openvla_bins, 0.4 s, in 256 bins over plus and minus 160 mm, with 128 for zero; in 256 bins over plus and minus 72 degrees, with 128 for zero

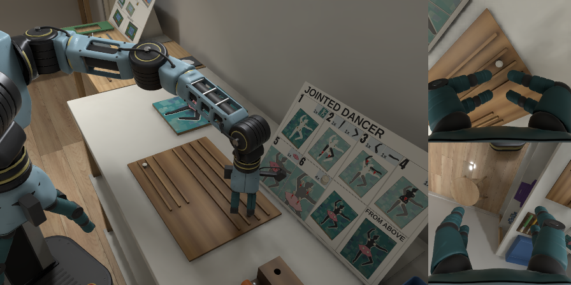R -235 142 478, -2 79 62, 61 -48 63, 112, tips 19 -66 131, 19 66 131, -19 66 131, -19 -66 131. L 70 156 890, -2 79 61, -12 61 -79, 20, tips 19 18 109, 19 -18 109, -19 -18 109, -19 18 109. Base. Camera 711, 2 -79 -62

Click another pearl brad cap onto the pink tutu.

128 128 128 128 128 128 255 128 128 128 128 128 128 128 128 128 128 128 128 127 132 133 128 128 128 47 128 128 128 128 128 128 128 128 128 128 128 128 128 128 128
